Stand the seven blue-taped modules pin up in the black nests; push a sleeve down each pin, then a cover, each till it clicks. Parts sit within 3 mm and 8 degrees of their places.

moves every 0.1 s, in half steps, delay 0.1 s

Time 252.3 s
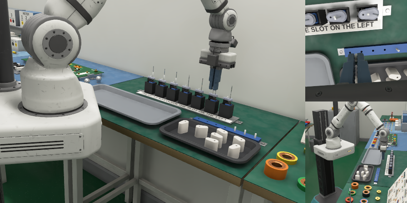C519 R558573500501600499578499438004e499453463

R451454599
R452460601
R452476601
R454494597
R465508571
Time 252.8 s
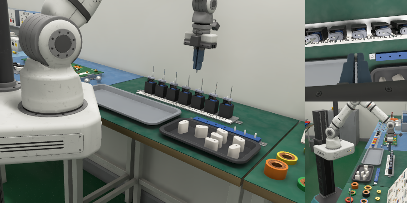C519 R544562528501600500578499438004e489451472

R480514543
R492510515
hold
hold
hold
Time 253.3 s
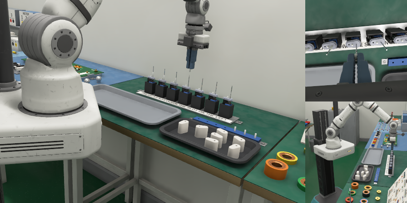C519 R540564536500600500578500438004e488454478

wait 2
R499508498
R499514498
R499516498
R500512500
R499510498
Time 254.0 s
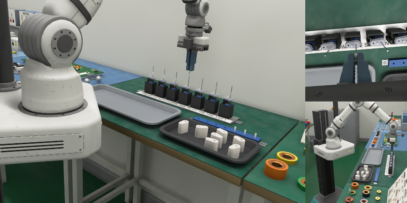C519 R540566536500600500578500438004e489455478

R500510500
hold
hold
hold
R498512501
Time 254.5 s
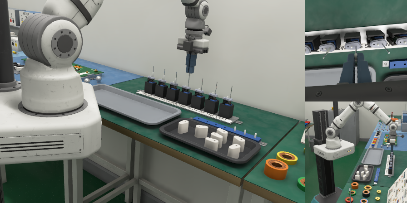C519 R540568536500600500578500438004e489456479

R500524500
R499540498
R499544498
R500540500
R500530500
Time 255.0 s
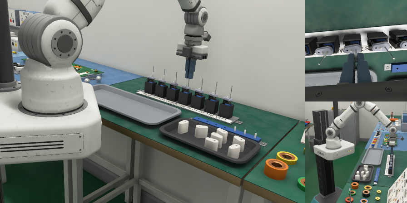C519 R540575536500600500578500438004e491459481

R500522500
R499518498
hold
R500512500
hold
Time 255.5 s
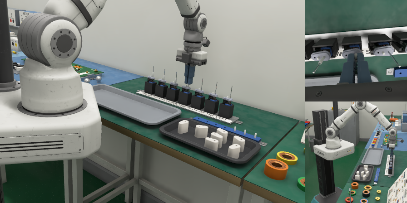C519 R540579536501600500578500438004e493461483

hold
R500506500
R500502500498500501510
R500500500500500500509
R500500500500500500500
hold
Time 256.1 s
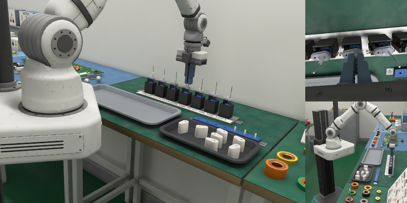C519 R540579536500600500578500438004e492461483

hold
hold
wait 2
R497488499
R499472498
R499444498
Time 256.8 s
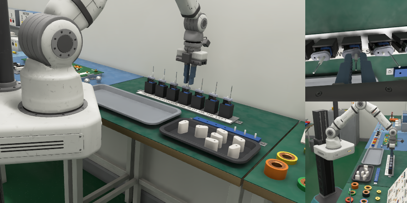C519 R540579536500600500578500438013e492461482

R503424494
R518420470
R534434441
R550462415
R555490400
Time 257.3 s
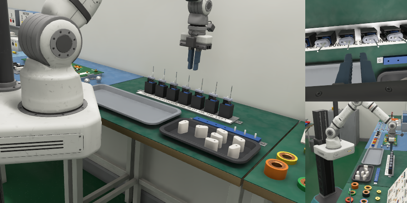C519 R543562530500600500578500438013e489453474

R558518396
R557532399
R555540400
R554540401
R554542401
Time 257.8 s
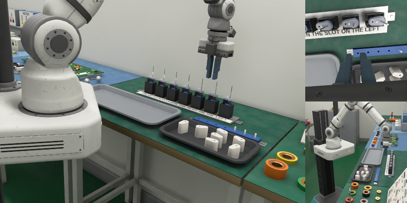C519 R558566505500600500578500438013e496451463

R555544403500500500500
R554550405
R550556412
R537566433
R523572458
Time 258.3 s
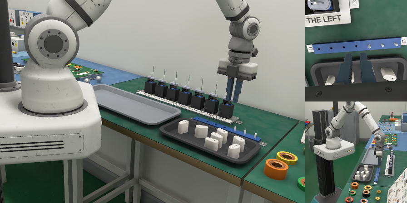C519 R571578480500600500578500438013e508457454

R508560482
R502540495
R500516500
hold
hold
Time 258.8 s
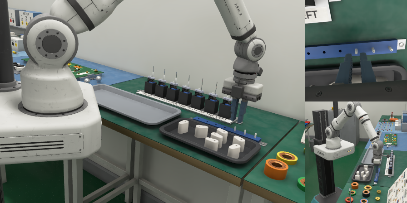C519 R574591475500600500578500438013e515463453

hold
R500510500
R500522500
R500528500
R500526500
R497522499
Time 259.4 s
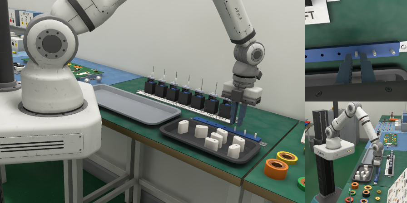C519 R575594475500600500578500438013e517465454

R500516500
R500508500
hold
hold
R500498500500500500487
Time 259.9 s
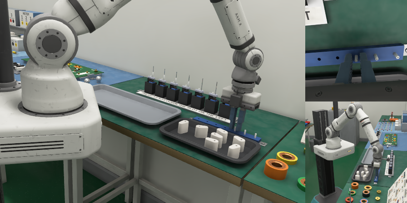C519 R574598475500600500578500438013e518468455

R500500500
hold
hold
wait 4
R500486500
R500468500
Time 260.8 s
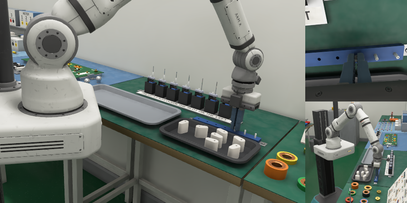C519 R574598475500600500578500438004e518468455

R499436503
R494412510
R484404534
R471410561
R464426585
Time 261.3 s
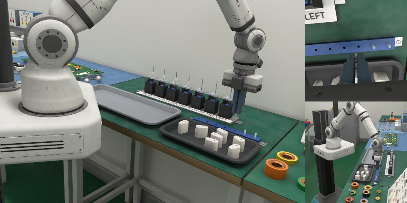C519 R573582477500600500578500438004e510459453

R461440596
R456450601
R455454603
R455460606
R456466605
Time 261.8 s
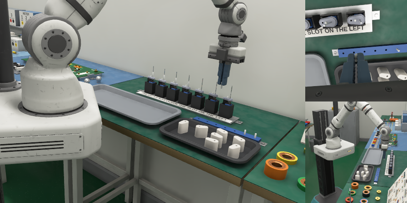C519 R563566501500600500578500438004e499452462

R457482602
R460494594
R470508566
R483514536
R495512512
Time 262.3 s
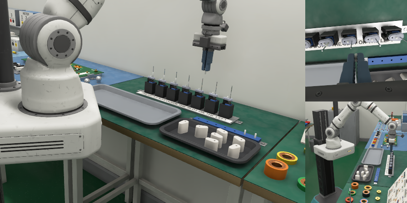C519 R553562525500600500578500438004e494454472

hold
hold
R500498500
hold
R500504500
R499510498
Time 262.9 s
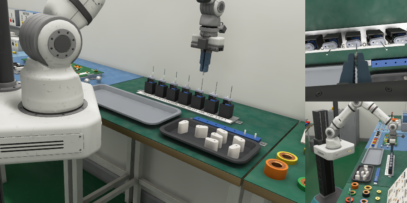C519 R552564527500600500578500438004e494455474

R499514498
R499514498
R500512500
R500510500
R500508500
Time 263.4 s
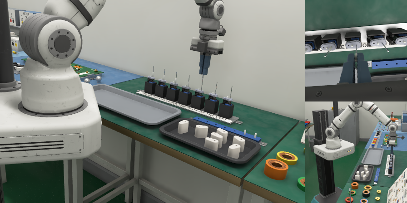C519 R552566526500600500578500438004e495456474

hold
hold
hold
R500510500
R500524500
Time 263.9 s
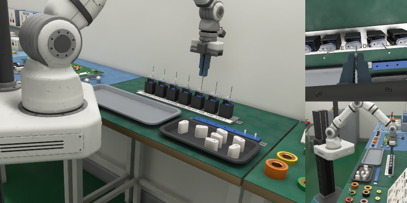C519 R552568526500600500578500438004e495457475

R500538500
R500544500
R499540498
R500530500
R500522500
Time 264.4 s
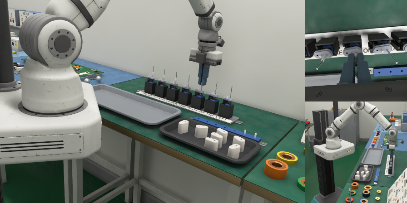C519 R552577526500600500578500438004e498461477

R500520500
hold
hold
R499506498
R499502498498500501510
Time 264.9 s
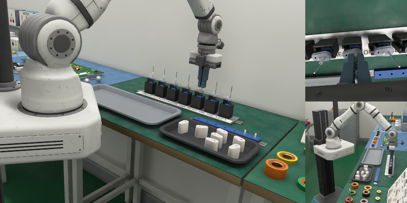C519 R552579527500600500578500438004e499462478

R499500498498500501509
hold
hold
hold
hold
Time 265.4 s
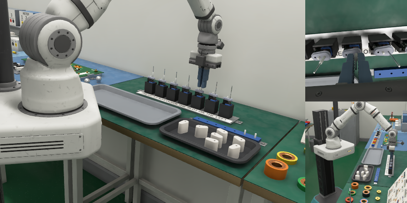C519 R552579526500600500578500438011e499462478

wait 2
R501486502
R500468500
R502438499
R503418489
R519420463
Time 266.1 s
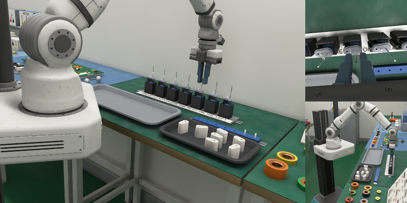C519 R552573526500600500578500438013e497459476

R534442432
R548478408
R551508400500500500500
R549536401
R547554405
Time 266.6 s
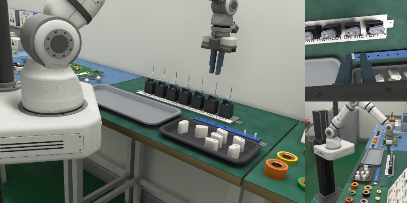C519 R561562510500600500578500438013e497453465

R546564407
R547564409
R547564409
R545564410
R543562416
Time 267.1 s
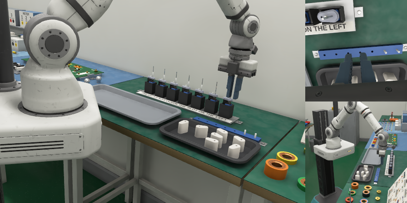C519 R573577486500600500578500438013e508458457

R537556426
R526544447
R513532470
R506516490
hold
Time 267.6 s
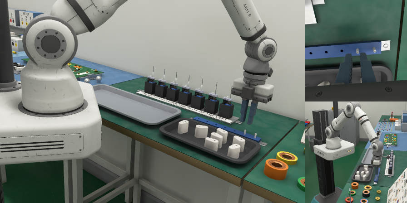C519 R581590470500600500578500438013e518466450

hold
hold
R499508498
R499520498
R499528498
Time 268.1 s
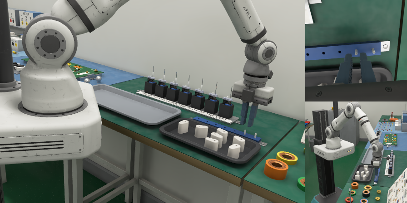C519 R581592469500600500578500438013e519466451

R500528500
R498522501
R498516501
hold
R500502500
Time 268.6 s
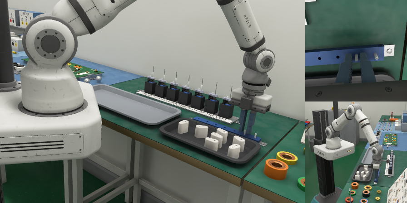C519 R581598470500600500578500438013e521470451

hold
R500500500500500500487
hold
R500500500
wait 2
R500500500
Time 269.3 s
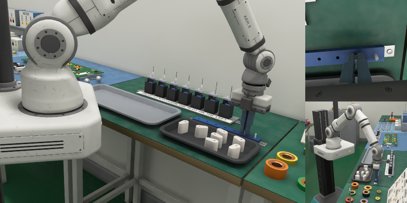C519 R581598470500600500578500438004e521470451

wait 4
R500502500
hold
hold
R499482498
R499460503
R493430517
R486412537
R478408561
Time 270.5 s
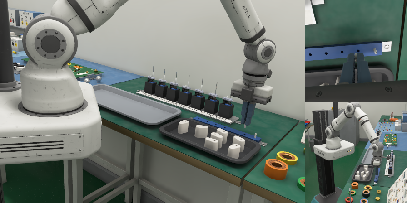C519 R580588472501600500578499438004e518466451

R472418579
R467430590
R465434596
R464438599
R464442599
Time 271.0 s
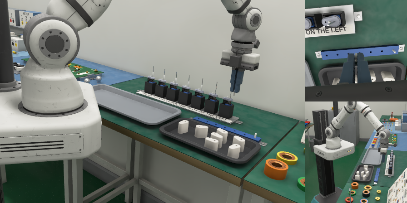C519 R573569493501600499578499438004e506456458

R463462601
R463482601
R472502579
R483512550
R493512520
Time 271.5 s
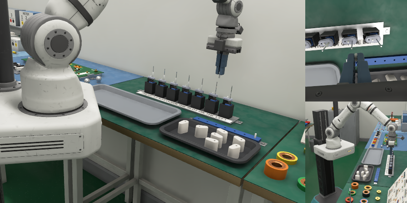C519 R564563516500600499578499438004e500456468

hold
hold
hold
R499506498
R499512498
R499514498
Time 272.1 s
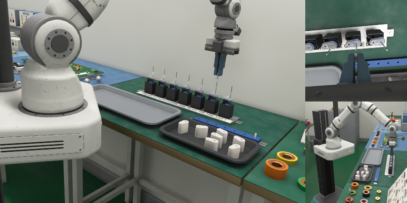C519 R564564517500600500578500438004e500457470

R502510499
R500510500
R500510500
hold
hold
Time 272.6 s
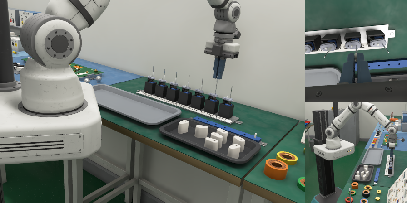C519 R564567517500600500578500438004e501458470

R499500498
hold
hold
R500510500
R500524500
R500540500
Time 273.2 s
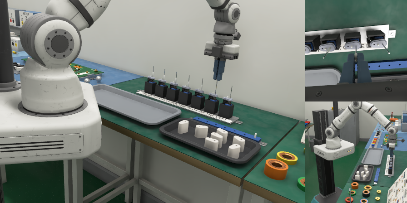C519 R564569517500600500578500438004e501459470

R500544500
R498540501
R500530500
R500522500
R499518498
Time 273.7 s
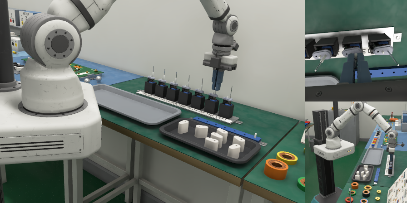C519 R564578517500600500578500438004e504463473

R500512500
hold
hold
R499506498
R499502498500500500510
R499502498500500500509
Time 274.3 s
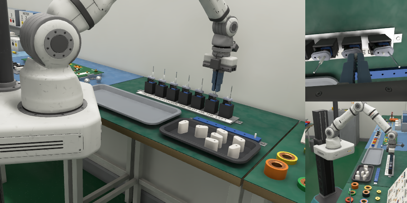C519 R564579517500600500578500438004e505464473

hold
hold
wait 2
R500488500
R500472500
R502444499
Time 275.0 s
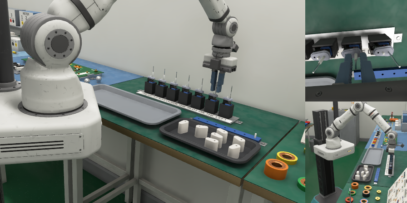C519 R564579517500600500578500438013e504463473

R504426491
R518428461
R533446426
R545474401
R547494393
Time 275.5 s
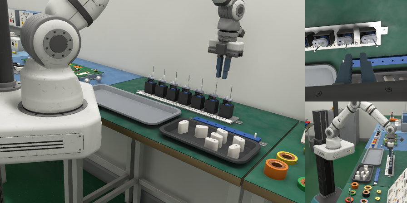C519 R567564510501600500578500438013e501456466

R547514393
R547528393
R547542398
R545550401
R541562408
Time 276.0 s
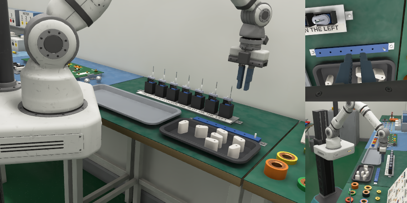C519 R579568483500600500578500438013e508456454

R538570414
R528578437
R515576465
R505560488
R503540496
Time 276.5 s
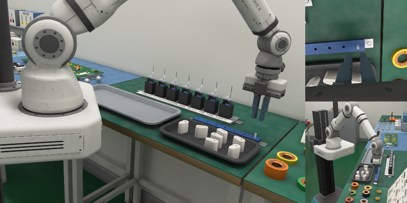C519 R587585465500600500579500438013e519466447

R500518500
hold
hold
hold
hold
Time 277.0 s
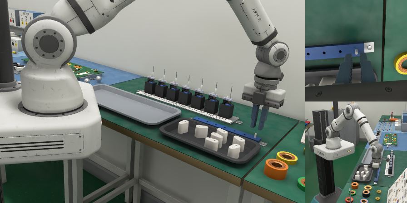C519 R588591464501600500579499438013e521469447

R499510498
R499520498
R499528498
R502528499
R500524500
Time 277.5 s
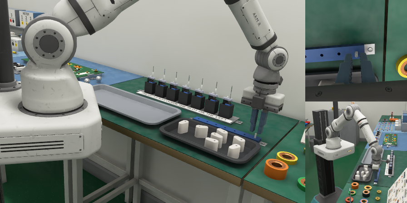C519 R587594464500600500578500438013e523470448

R500516500
hold
R500502500
R500500500500500500487
hold
R500500500
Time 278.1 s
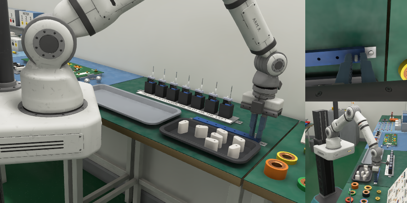C519 R588598464500600500578499438013e524473448

hold
hold
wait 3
R499486498
R498468501
R497438511
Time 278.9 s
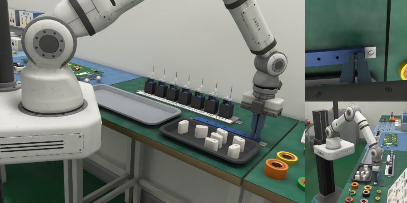C519 R588597464500600500578500438004e524472448

R494416526
R486408550
R480414572
R475422588
R475428593
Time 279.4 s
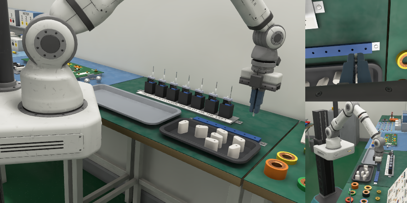C519 R585578473501600500578499438004e515462451

R474432596
R473438598
R472460601
R474484596
R480506569
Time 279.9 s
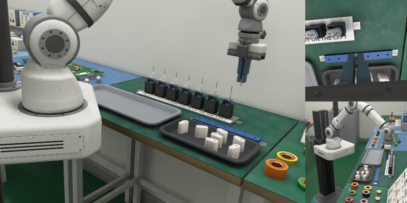C519 R578562498501600500578499438004e506458460

R489514538
R496510514
hold
hold
R500500500
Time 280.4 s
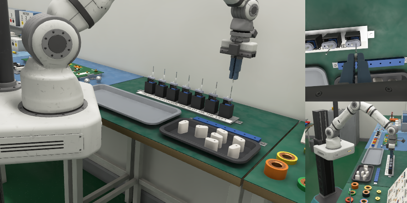C519 R575564508500600500578500438004e506460465

hold
R500504500
R497510499
R497514499
R499512498
R500510500
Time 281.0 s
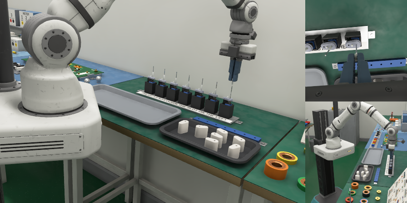C519 R575566508500600500578500438004e506460466

R500510500
R500508500
hold
hold
hold
R500512500
